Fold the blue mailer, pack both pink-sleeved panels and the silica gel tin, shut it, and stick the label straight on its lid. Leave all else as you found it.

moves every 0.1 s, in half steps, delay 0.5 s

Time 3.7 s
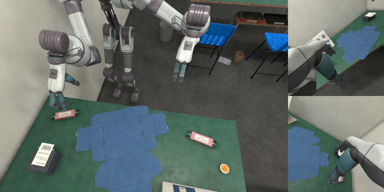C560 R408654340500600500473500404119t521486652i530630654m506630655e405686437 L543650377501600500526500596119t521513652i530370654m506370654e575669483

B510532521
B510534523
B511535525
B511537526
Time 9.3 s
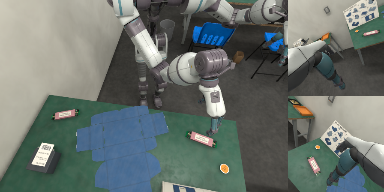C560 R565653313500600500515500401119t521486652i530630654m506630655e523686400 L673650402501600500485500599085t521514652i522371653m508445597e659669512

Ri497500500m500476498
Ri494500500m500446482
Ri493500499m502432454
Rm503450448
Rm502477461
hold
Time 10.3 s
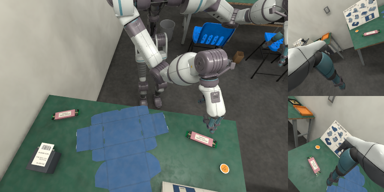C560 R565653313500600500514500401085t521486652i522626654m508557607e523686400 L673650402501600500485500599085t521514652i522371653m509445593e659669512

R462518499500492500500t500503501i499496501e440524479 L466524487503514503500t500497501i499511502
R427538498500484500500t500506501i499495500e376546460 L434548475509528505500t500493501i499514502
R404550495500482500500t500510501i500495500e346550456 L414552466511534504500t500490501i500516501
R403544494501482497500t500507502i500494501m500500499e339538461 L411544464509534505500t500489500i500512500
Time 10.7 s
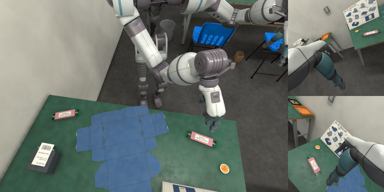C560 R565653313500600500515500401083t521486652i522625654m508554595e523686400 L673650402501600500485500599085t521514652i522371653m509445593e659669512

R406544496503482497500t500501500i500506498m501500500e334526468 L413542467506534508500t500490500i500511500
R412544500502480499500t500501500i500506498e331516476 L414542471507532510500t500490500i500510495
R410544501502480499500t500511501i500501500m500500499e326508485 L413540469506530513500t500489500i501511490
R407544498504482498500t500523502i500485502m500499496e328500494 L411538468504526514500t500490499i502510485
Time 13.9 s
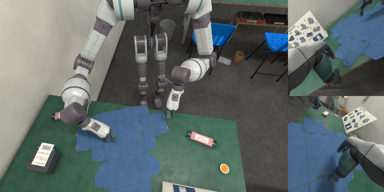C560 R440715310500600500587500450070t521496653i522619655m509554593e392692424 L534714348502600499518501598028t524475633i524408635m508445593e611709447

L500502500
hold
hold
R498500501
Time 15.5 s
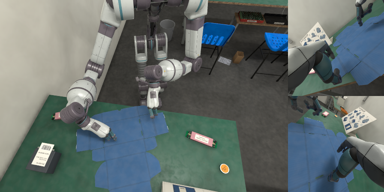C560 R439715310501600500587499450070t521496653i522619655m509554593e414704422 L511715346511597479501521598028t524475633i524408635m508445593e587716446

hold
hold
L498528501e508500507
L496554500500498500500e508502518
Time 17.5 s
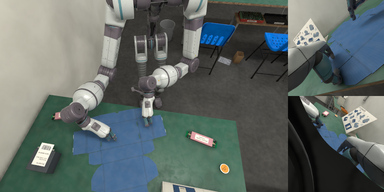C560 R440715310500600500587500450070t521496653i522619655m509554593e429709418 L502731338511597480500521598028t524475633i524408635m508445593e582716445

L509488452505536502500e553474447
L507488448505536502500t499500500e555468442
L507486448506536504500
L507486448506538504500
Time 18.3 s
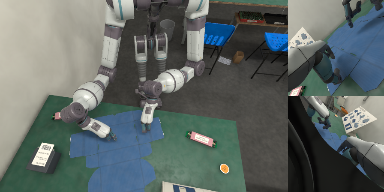C560 R440715310500600500587500450070t521496653i522619655m509554593e430709418 L502725326506598481524517595028t525475633i524408635m508445593e590710431

L507486447506536504500
L507486448506538504500e527444437
L507488448506538504500e518444439
L506488447506536504500e506446440
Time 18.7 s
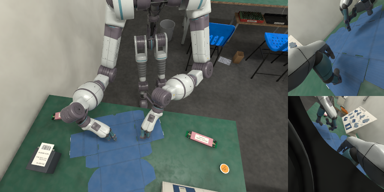C560 R440715310500600500587500450070t521496653i522619655m509554593e430709418 L503722314500599485553513584028t524475633i524408635m508445593e600699415

L505486447506536504500
L506486451506534504500
L504492470503522503500
hold
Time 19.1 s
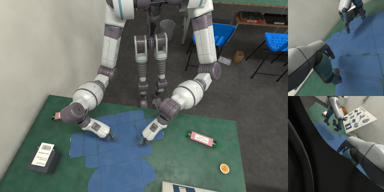C560 R440715310500600500587500450070t521496653i522619655m509554593e429709418 L504719303495599489574511567028t524475633i524408635m508445593e605688402

L500500500
hold
hold
hold
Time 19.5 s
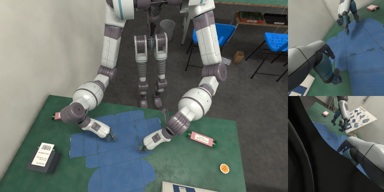C560 R440715310500600500587500450070t521496653i522619655m509554593e429709418 L505717292491599495588510547028t524475633i524408635m508445593e603679391

hold
L502500499
hold
hold
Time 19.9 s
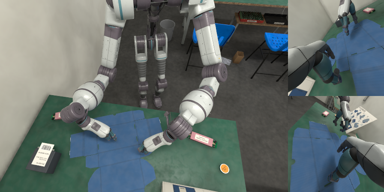C560 R440715310500600500587500450070t521496653i522619655m509554593e429709418 L505717292491599495588510546028t524475633i524408635m508445593e603679391

hold
R498520495e485498507 L497526499
R495540489e471494513 L495550498500502500500
R492552488e477498513 L493562499
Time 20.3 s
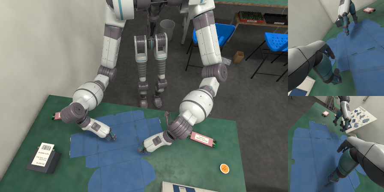C560 R440715310500600500587500450070t521496653i522619655m509554593e429709418 L505717292491599495588510546028t524475633i524408635m508445593e603679391

R492548488 L492556497
R498542495 L493550499
R501530497 L493536499
R500524500 L492516497
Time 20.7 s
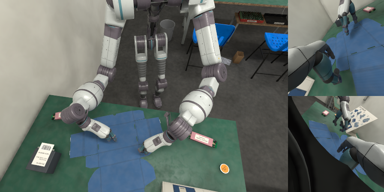C560 R439718309500600500587500450070t521496653i522619655m509554593e428709419 L505720292491599495588510546028t524475633i524408635m508445593e602679391

R499532503 L488510499
R498534501i500501500 L485506496t501500500
L484506494
Rt501501501 L483506492
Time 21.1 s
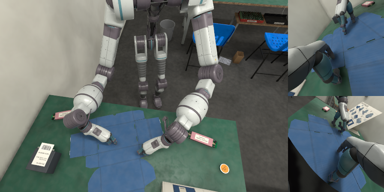C560 R438727307500600500587500450071t522496653i522619655m509554593e426709421 L503732291491599496589510545028t524475633i524408635m508445593e599683393

L483506492
L483506492
Lt502498500
Rt501502500i501499500m500500499
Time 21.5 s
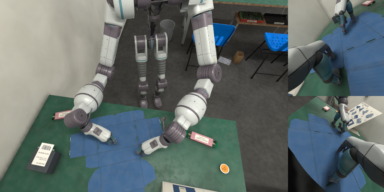C560 R438727307500600499587500450071t521496653i521619655m509554593e425708421 L501733292491599495589510545028t523475633i524408635m508445593e596683393

Rt501506501i501494501m500500497 Lt502497500
Rt501511502i501489502m500499496
Rt501511502m500500496 L491504495t502496499
Rt501509501i501491501m500500496 L496500495
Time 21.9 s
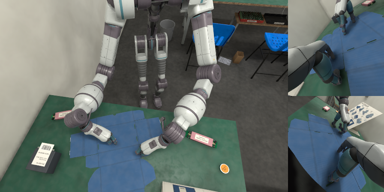C560 R439727308500600499587500450071t520496654i520619655m509554593e425709421 L501732291491600496589510545030t523477634i524408635m508445593e595682392

Rt501511501i501490501m500500496 L496492495t503496499
Rt501515502i501485502m500500496 L491482495t503496499
Rt501513502i501487502m500500496 L486472493t503496498
Rt501510502i501490502m500500496 L481468493
Rt501509501i501492501m500500496 L473464493
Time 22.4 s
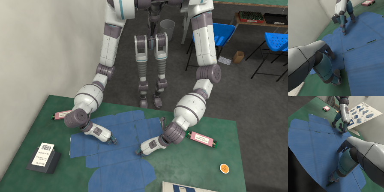C560 R439727308500600499587500450070t520496654i520619655m509554589e425709421 L501732291491600496589510545029t523477634i524408635m508445593e595683392

Rm500500496 L463462491
Rt501511501i501491501m500501497 L453466488t502495498
Rt501510501 L446474487
Rt501508501i501494501m500501499 L441486487
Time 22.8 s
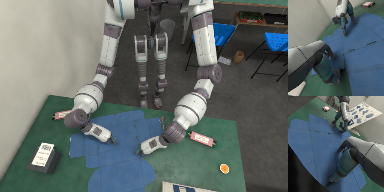C560 R439727307500600500587500450070t521496654i520619655m509554584e425709421 L501729291491599495589510545029t524476634i524408635m508445593e596682392

Rt501506501i501495501m500501501 L441498485
Rt501505501i501496501m500500503 L440516483498498501500t501500502
Rt501503501i501497501m500499504 L440532483495498504500
Rm500499505 L442542484494500511500t500505505e464516508
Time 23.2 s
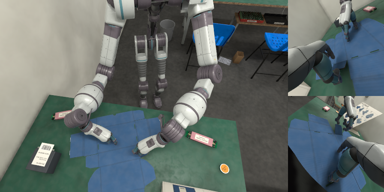C560 R439727307500600499587500450071t520495653i520619654m509555579e425709421 L495719290491599495589510545027t525474632i524408635m508445593e592678387

Ri501498501m500499505 L448550486492500517500t500509506e471526518
Rt501501500m500500505 L451542485488500521500t499506504e474530525
Rt500502500i500497500 L460546490488500521500t499504502
Rt500506501i500495501m500500501 L477534493491500515500
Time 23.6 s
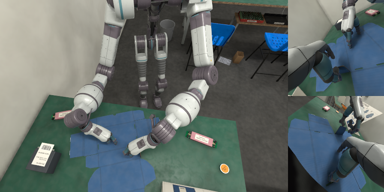C560 R438727308499600500587500450071t520496653i521620654m509555581e425709421 L482716288490599495589511545020t526468628i524408635m508445593e582677384

Ri500494501m500500498 Lt499501500
Rt500505501i500496501m500500497
Rt500504501 Lt499500499
Lt500499499
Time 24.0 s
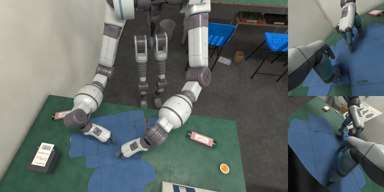C560 R438727307500600500587500450070t521496653i521619655m509554586e425709421 L473724285480597490587522544028t525475634i524408635m508445593e577681386

Rm500500501 Lt500499499
Rt500505501m500500501 L498508495
Rt501506501i501495501m500500499 L495510494t500499499
Rt501507501i501494501m500500497 L495510494
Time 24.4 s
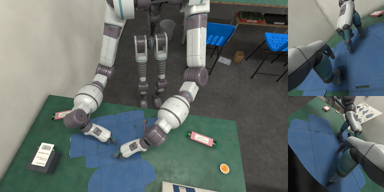C560 R438727307500600500587500450071t521496653i521619655m509554586e425709421 L470727285474595486585530543030t524477635i524408635m508445593e575683389

hold
Rt500507501m500501497 Lt500499500
hold
Rt500506501i500495501 L498502496502500499500
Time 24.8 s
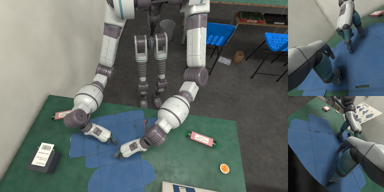C560 R438727307500600500587500450071t521496653i521619655m509554585e425708421 L470728285474595486585530543029t524476634i524408635m508445593e575684389

Rt500505501i500496501m500500501 L507478497505500491500
L517454499508500483500
Rm500499502 L523436498510500482500
Rt500506501i500494501 L527438505510498482500
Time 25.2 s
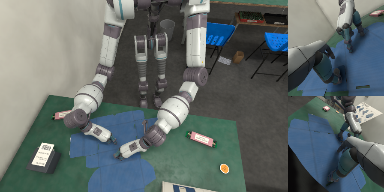C560 R438727307500600500587500450071t521496653i521619655m509555582e425708421 L469728284474595486585530543028t524475633i524408635m508445593e575683389

Rt500508501i500492501m500500499 L537454527502494484500t500501500
Rt500509501m500501497 L551474554493490485500
L561492571487488486500
Rm500501497 L561496576484488485500
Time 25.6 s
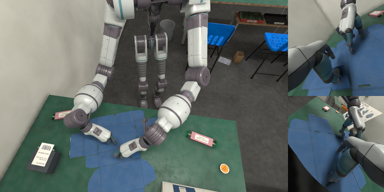C560 R438727307500600500587500450071t521496654i521619655m509555583e425708421 L473719285482598490588520544027t524475633i524408635m508445593e578678385

Rt501507501i501494501m500500499 L553504583484486485500
Rt501506501i501495501m500500501 L542508588484486485500
Rt501505501i501496501m500499503 L530514594491492489500
Rt500504501i500497501m500499504 L518518597
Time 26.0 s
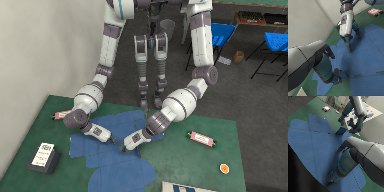C560 R438727307500600500587500450071t521496653i521619655m509555581e425708421 L484711296494599485586513549028t524475633i524408635m508445593e592680389

Rt500503500i500498500m500499504 L507522598502500499500
Rm500499504 L497528596
Rt500506501i500495501m500500503 L490538588
Rt500505501i500496501m500500501 L490552575
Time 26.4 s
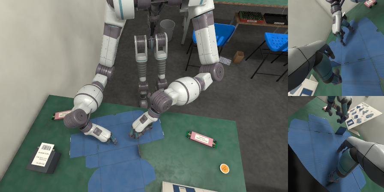C560 R438727307500600500587500450071t521496653i521619655m509555581e425708421 L494711315505596474583511555028t524476633i524408635m508445593e605688402

Rt500504501i500497501 L489570544
Rt500503501m500500501 L491580515e499518531
Ri501498500 L491568500e497510517
Rt501502500m500500502 L491546495
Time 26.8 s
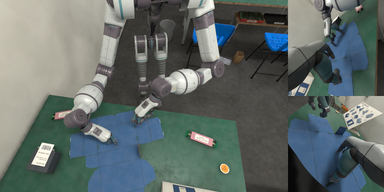C560 R438727307500600500587500450071t521495653i521619654m509554586e425709421 L495716336505596474582511555028t524476633i524408635m508445593e610696415

Rt500503500m500500502 L486524493
Ri500498501 L481514493
L477512493500500500500
Rt501502501i501499501m500500501 L479512492t502499501
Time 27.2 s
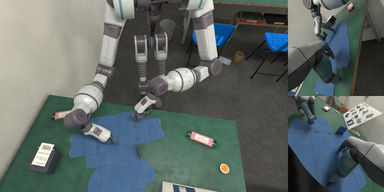C560 R438727307500600500587500450071t521496653i521619655m509554586e425709421 L494729343505596474583511555028t524476633i524408635m508445593e610700422

L486508493t503499501
Rm500500501 L493504494
Rt501503500i501499500m500500501 L493498494t504497500
Rt501506501i501496501m500500499 L490490493t504497500
